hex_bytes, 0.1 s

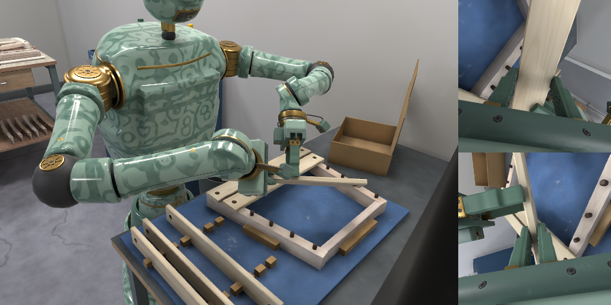R 106 424 637, 48 63 61, -4 71 -70, 11. L 161 428 657, -3 71 -71, -4 -71 -71, 49. Base. Camera 605, 1 49 87, 100 -2 0

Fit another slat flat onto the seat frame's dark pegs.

8018008007FC7EC80AC86800800800800800800A7B800800800
